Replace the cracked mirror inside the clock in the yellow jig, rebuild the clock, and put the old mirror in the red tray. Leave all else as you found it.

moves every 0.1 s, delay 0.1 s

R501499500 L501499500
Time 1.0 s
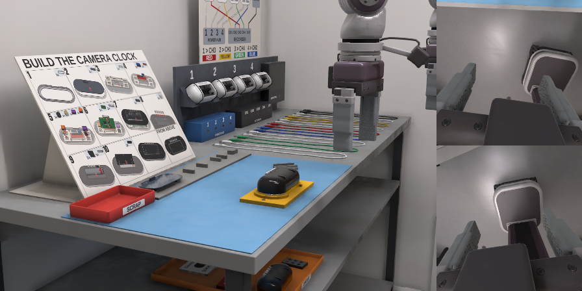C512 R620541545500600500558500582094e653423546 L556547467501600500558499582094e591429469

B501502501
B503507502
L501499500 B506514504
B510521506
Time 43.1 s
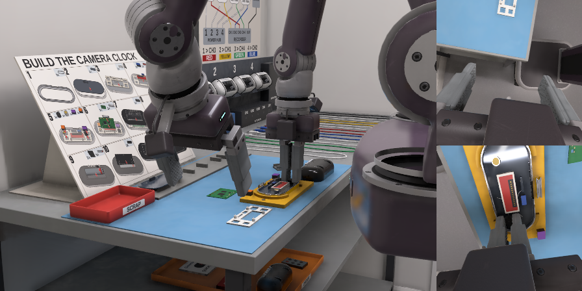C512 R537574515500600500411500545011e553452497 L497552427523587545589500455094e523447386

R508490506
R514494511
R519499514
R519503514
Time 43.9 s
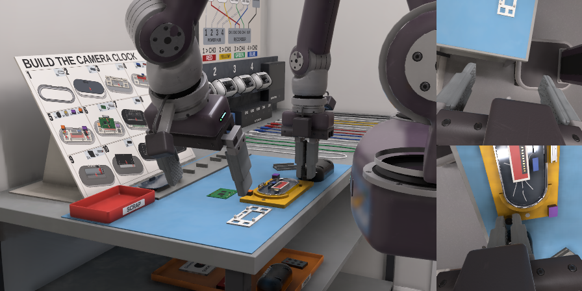C512 R545574522500600499411500545011e559452501 L497552427523587545589500455094e523447386

R501501499501500500500
hold
hold
hold
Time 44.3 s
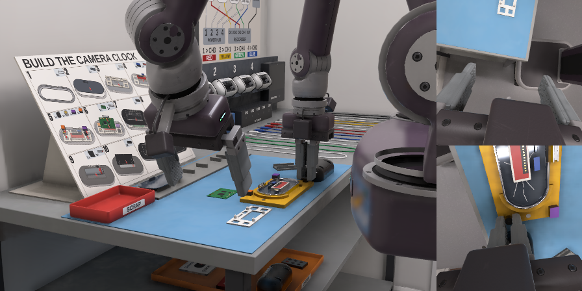C512 R546575522500600500411500545011e559452502 L497552427523587545589500455094e523447386

R500500499500500500503
hold
R500497499
R501491500
R499488497
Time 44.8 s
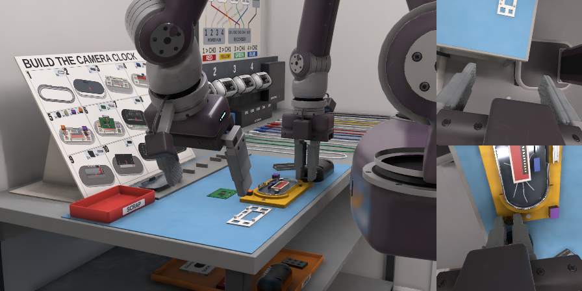C512 R545574521500600500411500545014e559452501 L497552427523587545589500455094e523447386

R495489491
R489492483500500500504
R483496474
R477499465
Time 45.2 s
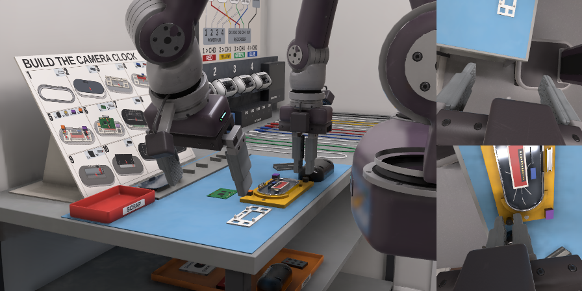C512 R543570518500600501411500545015e559449497 L498552427523587544589500455094e523447386

R473499459
R474499460
R479499465
R486501475
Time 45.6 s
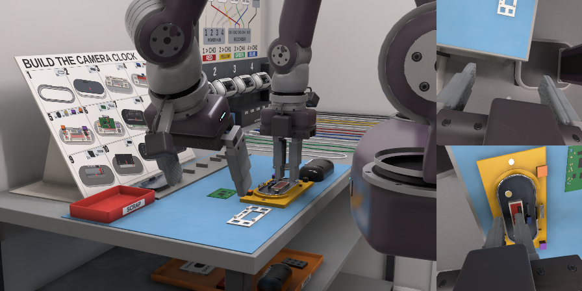C512 R532570503501600501411500545018e552448487 L497552427523587544589500455094e523447386

R492503486
R496503494
R499501497
hold
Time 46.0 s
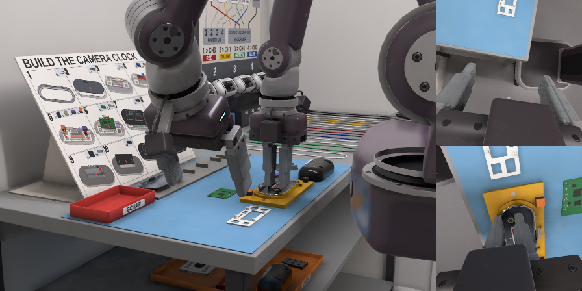C512 R528571496500600501411500545018e548449484 L497552427523587545589500455094e523447386

hold
hold
R500502500500500500495
R500504501
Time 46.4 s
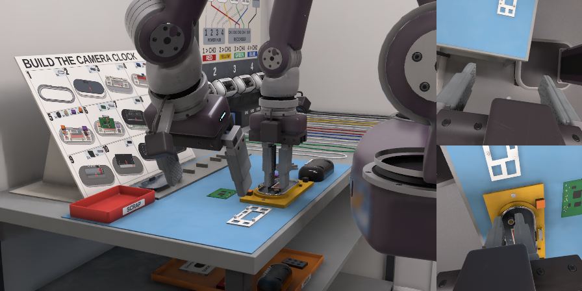C512 R528571496500600500411500545018e548449484 L497552427523587545589500455094e523447386

R500505501
R501505500
R501503500
R500501500
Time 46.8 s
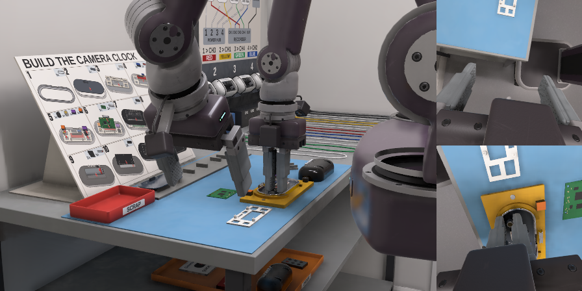C512 R528574496500600500411500545013e547451485 L497552427523587545589500455094e523447386

hold
hold
R501499499500500500495
hold
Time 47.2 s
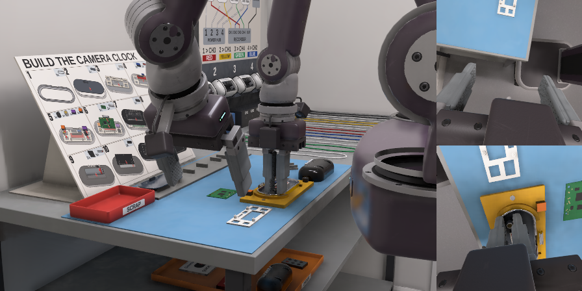C512 R527574496500600500411500545013e546451485 L497552427523587545589500455094e523447386

hold
hold
R501499500500500501497
R501495499500500501506
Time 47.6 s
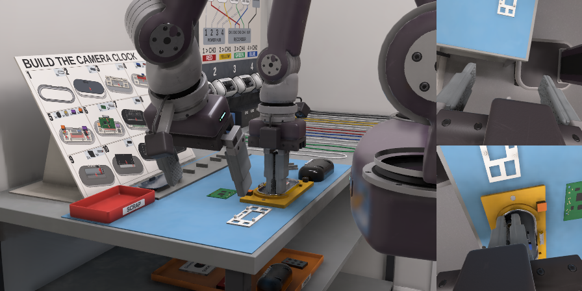C512 R527574496500600500411500545008e546451485 L497552427523587545589500455094e523447386

R501490497
R500490490
R501494482
R501500478
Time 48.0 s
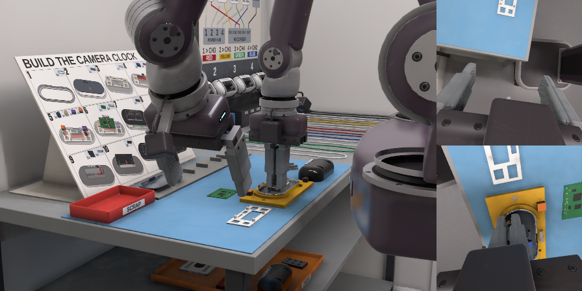C512 R527571494499600501411499545008e548449483 L497552427523587545589500455094e523447386

R501504478
R500507485499500500500
R501509493
R501508498
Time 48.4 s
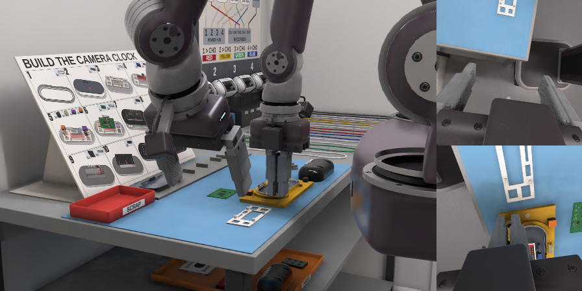C512 R527573486500600500411500545008e547449478 L497552427523587545589500455094e523447386

hold
R500501500
hold
hold
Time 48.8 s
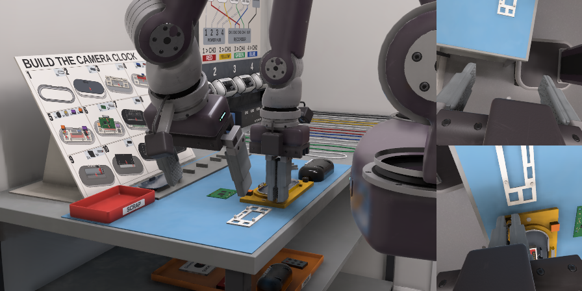C512 R527575486500600500411500545008e545451479 L497552427523587545589500455094e523447386

hold
R501500500500500500514
R501500500500500500504
R501496500
R501490499
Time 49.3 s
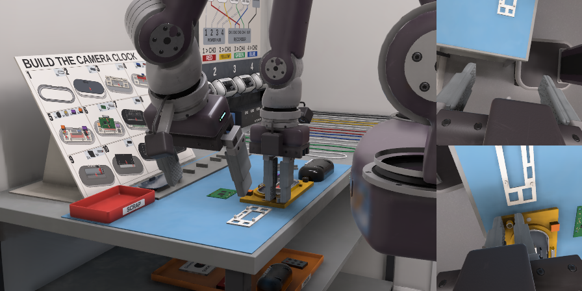C512 R527575486500600500411500545012e545451479 L497552427523587545589500455094e523447386

R501487502500505500500
R501490505500513500500
R502494511500524500540
R503497517500536500540
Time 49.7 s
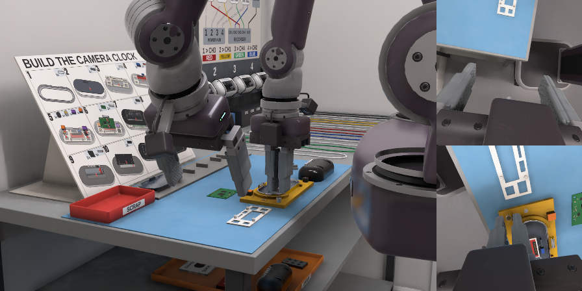C512 R528571488500600500417500556012e548448479 L497552427523587545589500455094e523447386

R504499521500545500540
R504500522500549500514
R504500523500551500500
R505500523500551500500
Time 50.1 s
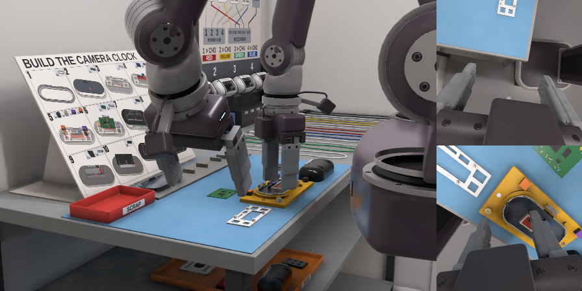C512 R529570497500600500470500595059e550448483 L497552427523587545589500455094e523447386

R504499521500548500500
R504499518500541499500
R503500513501530499500
R502503508501517500500
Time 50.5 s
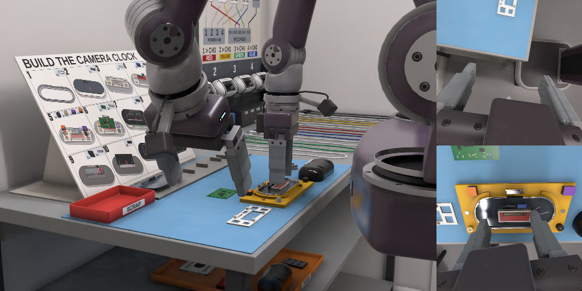C512 R531570505500600499535501594059e551449489 L497552427523587545589500455094e523447386

R501503503501508500500
hold
R501499500500500500500
hold
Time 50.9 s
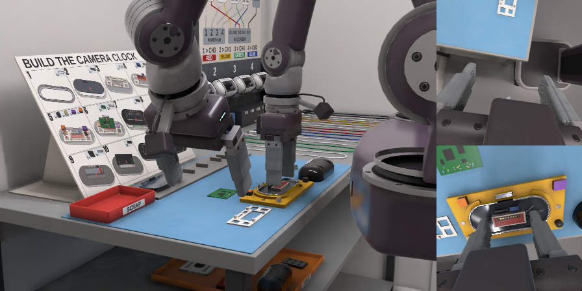C512 R531571507500600500546500589059e550450490 L497552427523587545589500455094e523447386

hold
hold
R500502499500500500495
R500505498
R501506499
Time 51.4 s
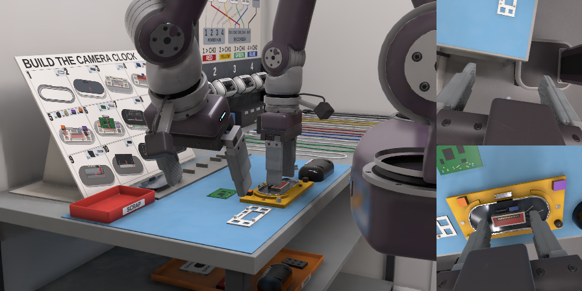C512 R531572507500600500545500589054e550450491 L497552427523587545589500455094e523447386

R501505499
hold
R501501499500500501491
R501500500
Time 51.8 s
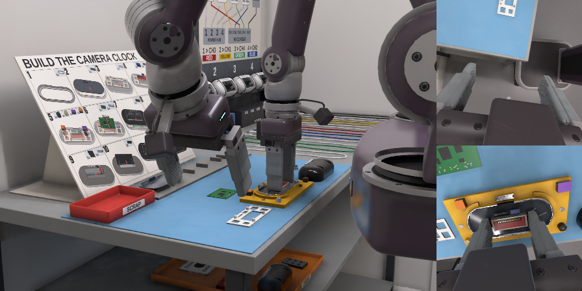C512 R531574506500600500545500589054e549452492 L497552427523587545589500455094e523447386

R501499500
R500494499
R498490496
R490491489
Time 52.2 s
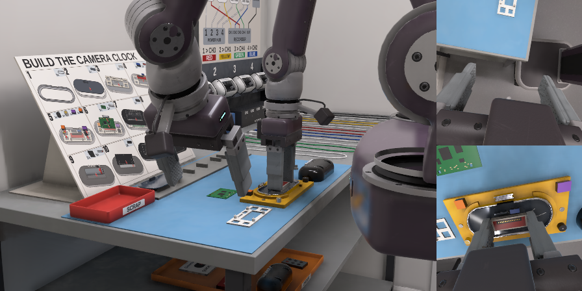C512 R531573506500600500545501589050e549451491 L497552427523587545589500455094e523447386

R481494480
R469497469
R461499461
R459500458
